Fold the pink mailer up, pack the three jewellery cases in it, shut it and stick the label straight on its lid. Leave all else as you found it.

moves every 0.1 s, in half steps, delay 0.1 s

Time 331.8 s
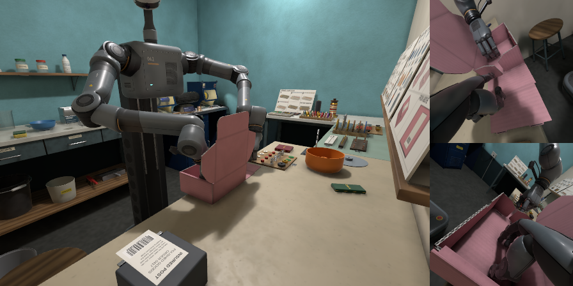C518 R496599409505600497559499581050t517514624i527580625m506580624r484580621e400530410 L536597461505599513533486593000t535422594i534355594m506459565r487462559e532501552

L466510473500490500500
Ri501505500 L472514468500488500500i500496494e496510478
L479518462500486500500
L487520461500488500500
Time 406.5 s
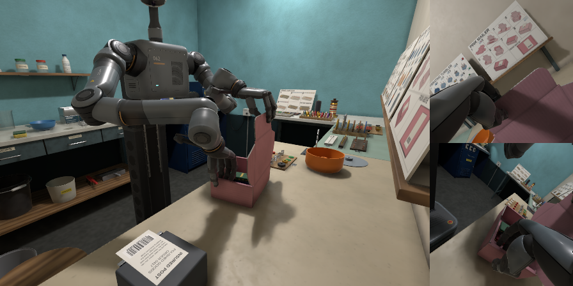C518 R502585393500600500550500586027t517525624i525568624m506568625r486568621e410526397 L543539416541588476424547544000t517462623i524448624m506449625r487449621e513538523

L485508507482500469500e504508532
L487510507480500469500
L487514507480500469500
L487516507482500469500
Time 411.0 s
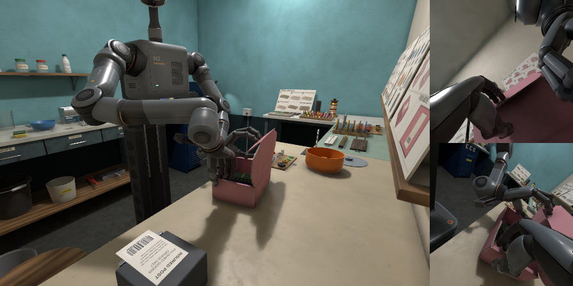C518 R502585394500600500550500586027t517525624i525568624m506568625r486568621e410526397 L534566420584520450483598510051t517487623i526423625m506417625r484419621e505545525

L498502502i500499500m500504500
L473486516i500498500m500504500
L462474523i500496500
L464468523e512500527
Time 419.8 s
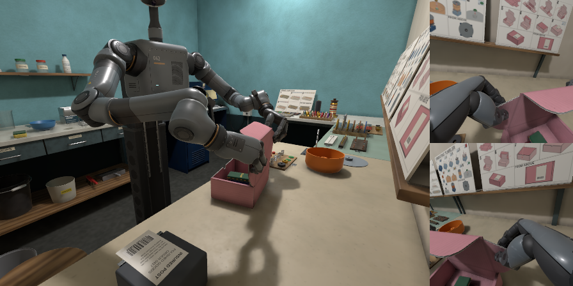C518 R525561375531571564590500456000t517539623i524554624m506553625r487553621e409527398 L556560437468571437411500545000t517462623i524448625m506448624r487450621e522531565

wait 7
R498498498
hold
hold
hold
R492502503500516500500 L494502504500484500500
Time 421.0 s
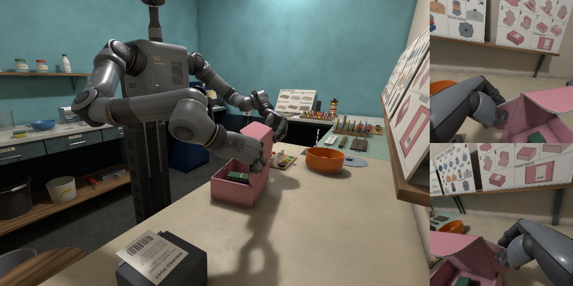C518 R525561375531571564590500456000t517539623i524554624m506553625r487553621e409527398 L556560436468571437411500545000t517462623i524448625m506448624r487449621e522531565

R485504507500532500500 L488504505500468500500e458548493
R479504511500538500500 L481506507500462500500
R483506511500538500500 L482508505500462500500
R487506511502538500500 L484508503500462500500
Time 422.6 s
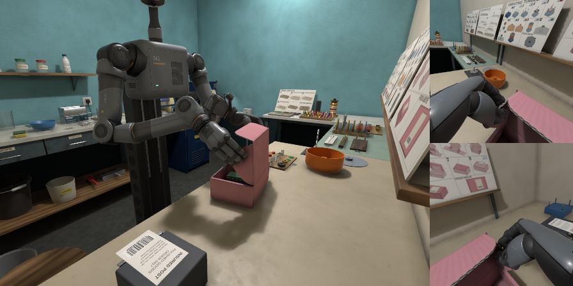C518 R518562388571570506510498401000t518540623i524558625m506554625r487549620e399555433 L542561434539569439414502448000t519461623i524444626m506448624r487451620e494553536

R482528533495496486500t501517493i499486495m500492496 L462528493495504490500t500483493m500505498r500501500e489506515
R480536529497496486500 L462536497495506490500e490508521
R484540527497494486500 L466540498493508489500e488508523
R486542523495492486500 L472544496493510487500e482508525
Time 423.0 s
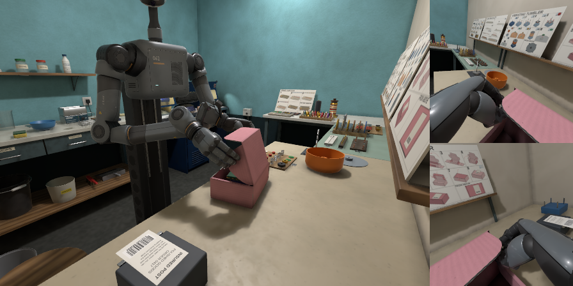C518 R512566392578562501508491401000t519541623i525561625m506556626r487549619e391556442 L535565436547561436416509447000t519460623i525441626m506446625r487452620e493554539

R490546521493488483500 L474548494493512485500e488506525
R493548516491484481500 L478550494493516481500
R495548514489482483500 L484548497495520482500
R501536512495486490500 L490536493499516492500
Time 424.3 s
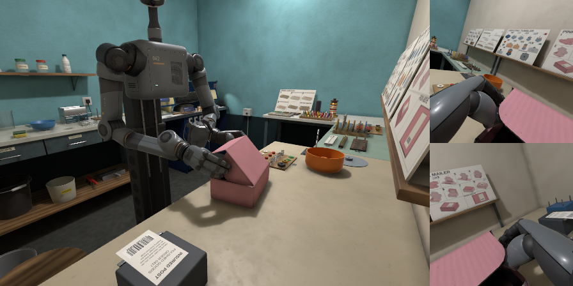C518 R507574394588547502513478403002t519541623i525562626m506556626r487549619e386558462 L530574439552546428415522453003t519462623i525440627m506446625r487452620e492555548

Lt500501500i500499500m500498500r500498500
Lt500501500i500499500m500498500r500497500
L500502496t500502500i500499500m500498500r500497500
L491492511t499506500i500495499m500493500r499492500
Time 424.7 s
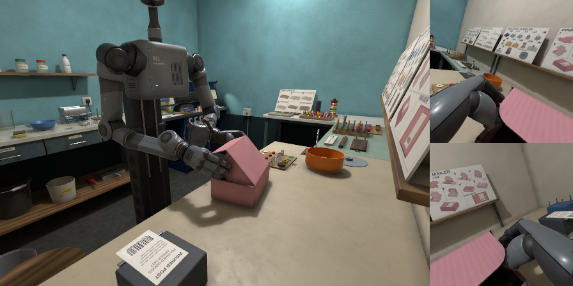C518 R507574394588547502514478403002t519541623i525562626m506556626r487549619e386558461 L530574439550547427414521454008t520464623i525436627m506444626r487451620e492555549

L482482525t498514500i501491497m500488499r499487501
L479476535t498517500i501485497m500485499r499483501
Rt499517493m500494497 L477474536t498516500i501492498
L477474538504502502500t498511500i500498500r499490500
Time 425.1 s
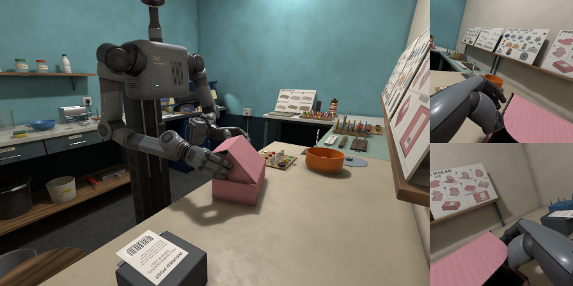C518 R508575395588547503515479403000t519541623i525560626m506554625r487549619e386558460 L526571444548548427413520456030t518476624i526427625m506433625r486438621e491555555

L481472539508504505500t499504500i500504500r499493500e501492540
L491468539517510511500t499497500
L502466534527518518500t500494500r500498500
L508468529531520518500
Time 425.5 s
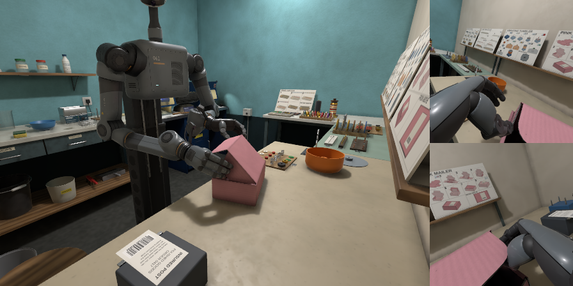C518 R508575395588547504516479404000t519541623i525560626m506554625r487549619e386557460 L522564453543555429410519461042t517485623i526426624m506427625r485427621e490553564

L508470525531522518500e526484522
L508472523531522520500e531484512
L509474519529520518500e528486504
L507484511519512511500
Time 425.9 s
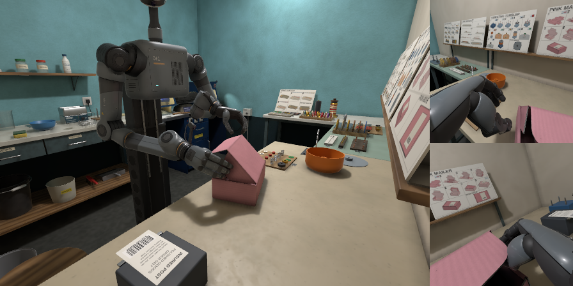C518 R508575395588547504516479404000t519541623i525560626m506554625r487549619e386558460 L523558459522576439403512480037t517480624i526427624m506427625r485427621e496550570

hold
L500500500
hold
L502498496502502502500t500503500i500497500m500496500r500497500
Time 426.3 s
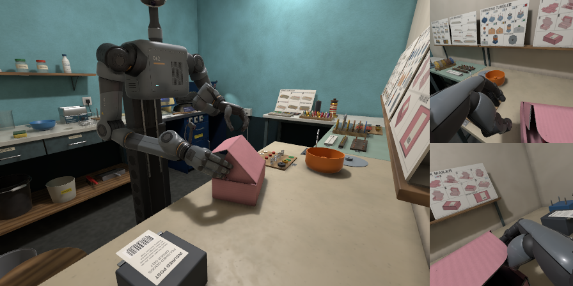C518 R508575395588547504516479404000t519541623i525560626m506554625r487549619e386557460 L523556461515582444401509486037t517480624i526427624m506427625r485427621e498549569

L507482482511514511500t500509500i501491500m500491500r499491500
L512464469521526520500t500514500i501486500m500486500r499486500
L513458461526532524500t500517500i502483500m500483500r499484500
L511460455528534524500t500518500i501485500m500482500r499484500
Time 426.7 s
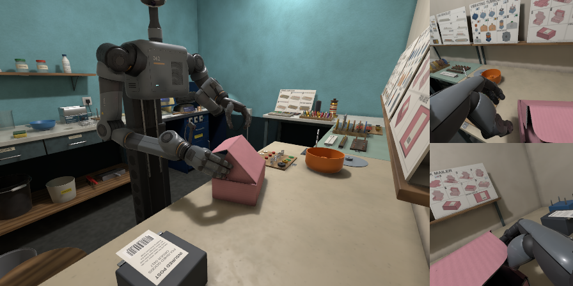C518 R508575395588547504516479404000t519541623i525560626m506554625r487549619e386557460 L524552458503587450400502497052t517487624i527419625m506419625r484419621e502548564

L508466442532532522500t500515500i501485500m500484500r499484500e557472398
L505474426535532521500t500511499i501490500
L501488408535530517500
L498498394537526513500
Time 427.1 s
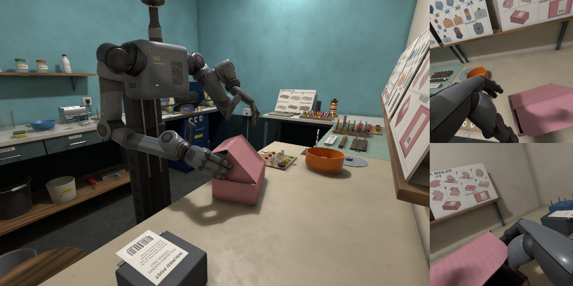C518 R508575395588547504516479404000t519541623i525560626m506554625r487549619e386557460 L525545446478594475404482520092t517507624i529399625m506399625r483399621e514542541

L494506387537524511500
L492512391535524509500e515416379
L488528413530520506500e514418411
L486542439520514503500e508434442
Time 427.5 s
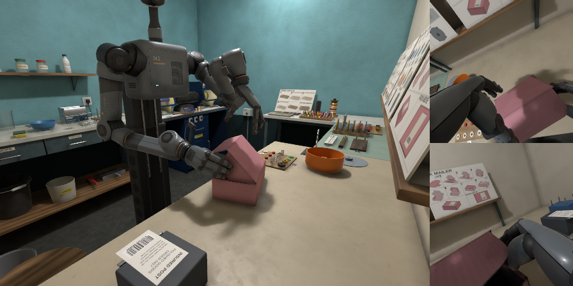C518 R508575395588547504516479404000t519541623i525560626m506554625r487549619e386558460 L523546424467594508411466531095t517509623i529398625m506397625r482398621e518527512

Rt498517493m500495498 L484550471510506503500e508466478
L484552497502502500500e510492505
L485554509e513504519
L485550509e511504519
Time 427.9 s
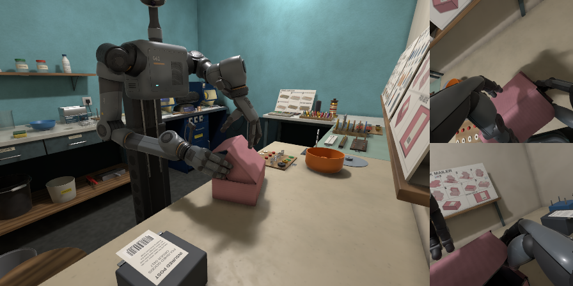C518 R508575395588547504516479404000t519541623i525560626m506554626r487549619e386557460 L519556416466592521414461533095t517509623i529398625m506397625r482398621e520518504

L492532505e507502511
hold
hold
R502506502t499513495i499488496m500496498
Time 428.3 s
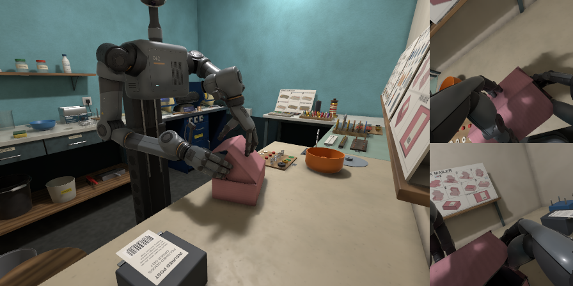C518 R508575395588547504516479404000t518541623i525560626m506554626r487549619e386557460 L517562418467592520414462533096t517509623i529397625m506397625r482398621e521518507

R502504502t500505499i500496499m500499500
Rt500499500i500501500m500501500r500501500
Rt500499500i500501500r500502500
R502502500t500498500i500502500m500502500r500503500
R498500500t500498500i500502500m500503500r500503500
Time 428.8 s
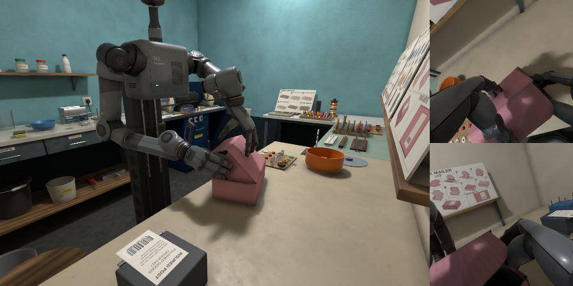C518 R508575395588548504516479403003t519539623i525562626m506555626r487550619e385557459 L517562418467592520414462533096t517509623i529397625m506397625r482398621e521518507

R482490499t499494500i500505500m500507500r499508501
R464480497t499486500i501509499m500512499r499515501e453488479
R454474497t498480500i501511499m500515499r498519501e445484478 L498502502
R454472497500498500500t498481499i501507499e447480480
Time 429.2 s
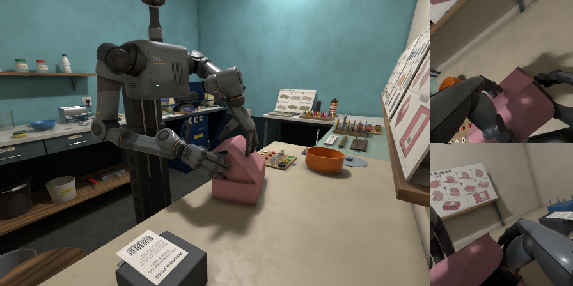C518 R504573395587548505516479404016t518532624i525567626m506562626r486558620e380556456 L517562418467592520414461533096t517509623i529397625m506397625r482398621e521518507

R454472493498494504500t499492500i500503500
R459470487495488510500t500500501r500503500
R471474480493480520500t500504501i500499500 Li500502501
R484480475490472525500t500503500
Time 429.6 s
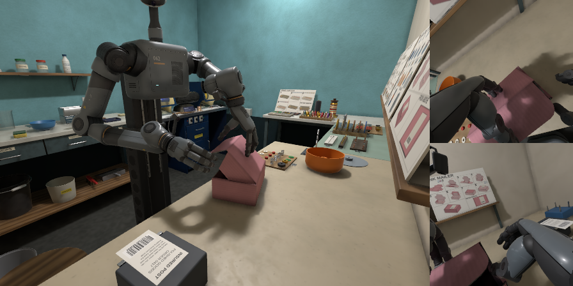C518 R494566394585551508522478405040t517517623i526574625m506573625r485573621e366549447 L517562418467592520414462533096t517509623i529397624m506397625r482398621e521518507

R494484471490468527500
R498486472490468529500
R500486474488468529500 Li500502500
R498486474488468529500
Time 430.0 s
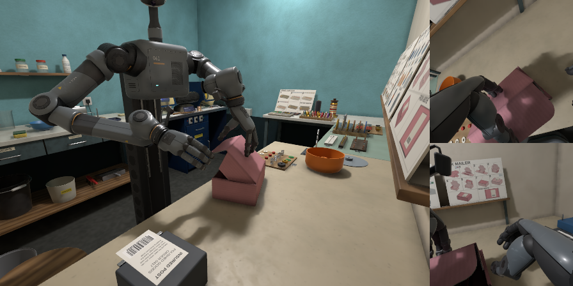C518 R491563388570568521547479414036t517520624i526573625m506573625r485573621e359527415 L517562418467592520414462533095t517509623i529398625m506397625r482398621e521518507

R498486474488468529500
R498486474488468529500 Li500498499
R496486472488470529500 Li500496499
R496486472488472527500e544396467
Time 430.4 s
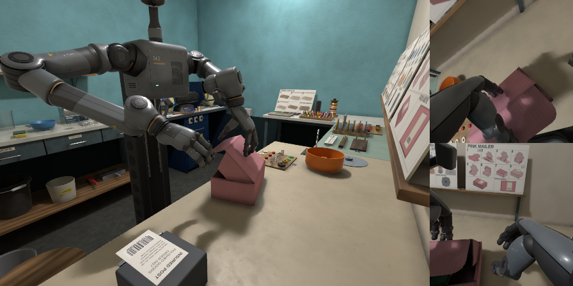C518 R491561383547583529570485431036t517520624i526573625m506573625r485573621e366497395 L517562418467592520414462533094t517509623i528402626m506397625r482398621e521518507

R495488482493482518500e527444486 Li500495499e500500500
Re508482497
Li500498499
Li500498499
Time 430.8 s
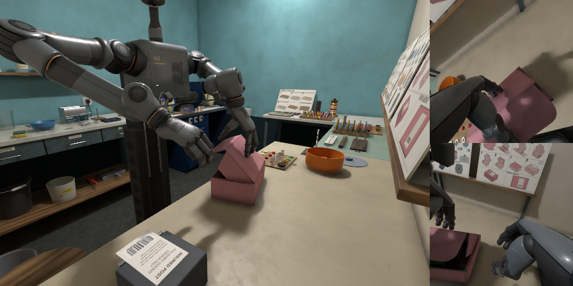C518 R489559379531590530581491441036t517520624i526573625m506573625r485573621e372483391 L517563418466592520414461533096t517509623i529398625m506397625r482398621e521518507

R502500500
hold
L496502500500500498500t500493501i500501500m500503500r500504500
L488510497497498490500t500488501i499507500m500509500r501509500
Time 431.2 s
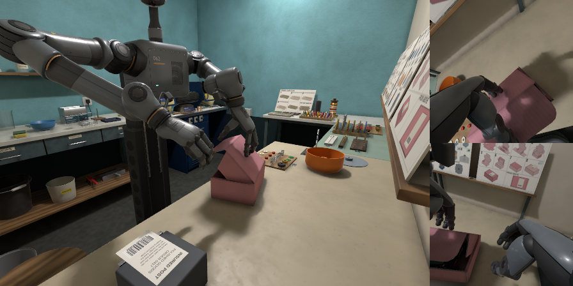C518 R489559379531590530581491441036t517520624i526573625m506573625r485573621e373483391 L517562418466592520414461533095t517509623i529399625m506397625r482398621e521518507

L484516495493498483500t500486501i499510500m500512500r501512500
L488516497493500483500t500489500m500512500r501512500
L494514500495500486500t500503500i499509499m500512500r501510500
L498514502495500486500i499510500m500505500r500505500
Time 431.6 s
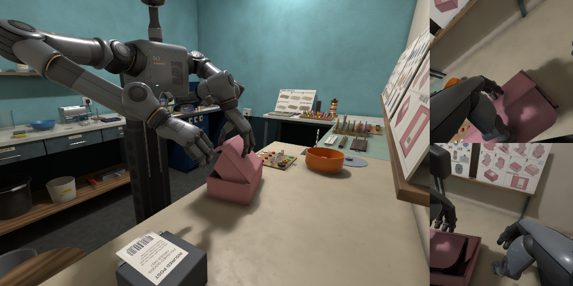C518 R489559379531590530581491441036t517520624i526573625m506573625r485573621e373483391 L515565417476596516410472534074t517497624i528407625m506407625r484409621e521519507

L500514502495500488500t501492500i500501500m500501500r500501500
L500512502495500488500r500498500
L500512502495500486500
L502512500495500486500t500493500i500502500m500501500r500500499
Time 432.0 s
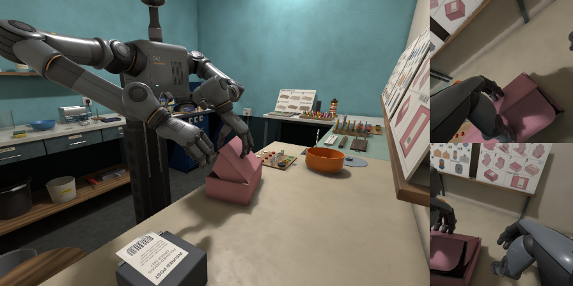C518 R489559379531590530581491441036t517520624i526573625m506573625r485573621e373483391 L515567417486598513408483535069t517496624i527411625m506411625r484414621e521521508

L502512500495498488500t500495500m500502500r500502500
L504512500495498488500t500495500i500504500
L502512500495500488500t500495500i500503500m500502500r500502500
L502512500497500490500t501494500i500503500m500502500r500503500
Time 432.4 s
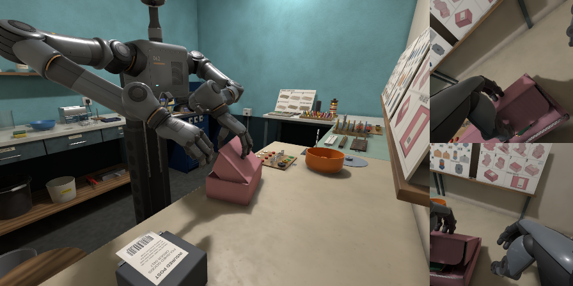C518 R489559379531590530581491441036t517520624i526573625m506573625r485573621e373483391 L515569417496600509407494535064t516492624i527412625m506412625r484415621e520522509

L502512500497500492500i500503500m500503500
L502512500497500492500t501494500i500503500r500503500
L500514502497500492500t501494500i500504500m500502500
L496518504497500488500t500493500i500504500m500502500r500502500
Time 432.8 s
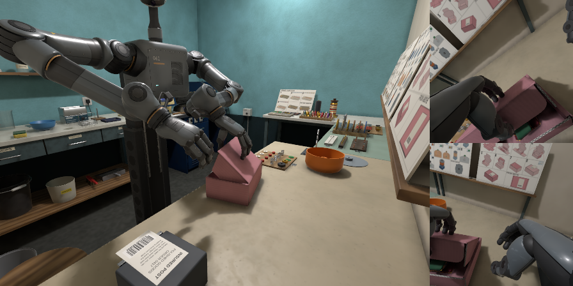C518 R489559379531590530581491441036t517520624i526573625m506573625r485573621e373483391 L515570417504600505406502535059t517490624i527415625m506414625r484417621e520522509

L492524503495500484500m500502500r500502500
L492526503495498486500i500501500m500503500
L494524504497500490500i500501500
L496518504
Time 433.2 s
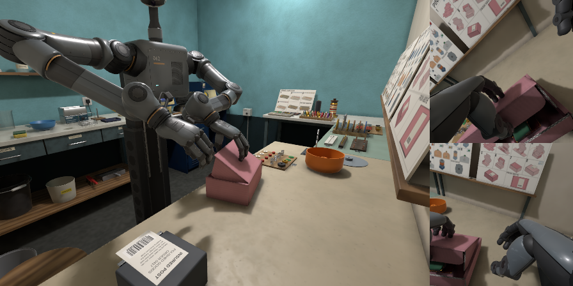C518 R489559379531590530581491441036t517520624i526573625m506573625r485573621e373483391 L514573417515599501407514535056t516488624i527416625m506415624r484420621e518524509

L500512502t501496499i500501500m500502500
Lt501497500i500500501
Lt500498500i500499500m500501500
Lt500499500
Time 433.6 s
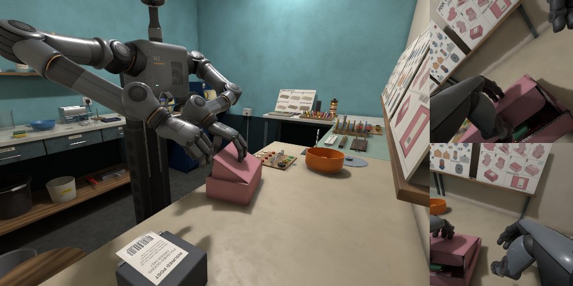C518 R489559379531590530581491441036t517520624i526573625m506573625r485573621e373483391 L513574417518598500408517535057t517488623i527416625m506415624r484420621e518525509

L498512502t500499500i500501500m500501500
L496516504t500499500i500501500m500499500r500499500e500500500
L496516504t501500500i500499500r500498500
L496514504t500501500i500499500m500499500r500497500
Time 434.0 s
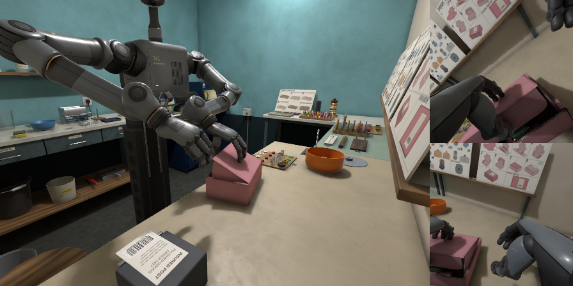C518 R489559379531590530581491441036t517520624i526573625m506573625r485573621e373483391 L513575418518598500408517535061t516491624i527414625m506413624r484420621e518525509

L496514502i500498500m500498500r500497500
L500512502
hold
Lm500500501r500499500
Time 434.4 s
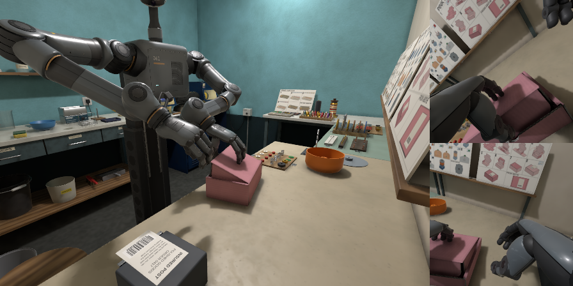C518 R489559379531590530581491441036t517520624i526573625m506573625r485573621e373483391 L512577418518598500408517535068t516494624i527411624m506410624r484417621e518525509

Lt500497500
L502508500t500496500m500501501
L502508500502498504500t500503500i500496501m500496501r499492500
L500510502503498508500t500510500i501489500m500489500r499487500
L498510502507500515500t501513499i501490500m500486500r499486500
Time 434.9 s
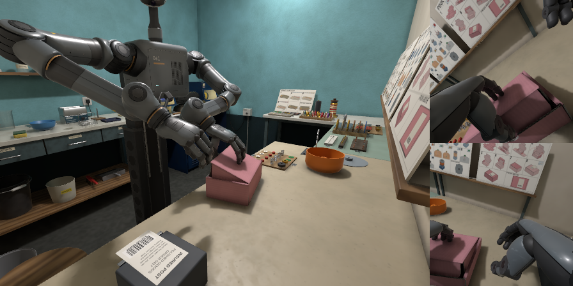C518 R489559379531590530581491441036t517520624i526573625m506573625r485573621e373483391 L511577418517599501407516534072t516496624i528408625m506407625r484412621e517525509

L496510502507500517500t501509500i501490499m500488500
L494510504507500517500t501503500m500495500
L494512504507500515500m500502500
L494516504507500515500t500499500m500505500
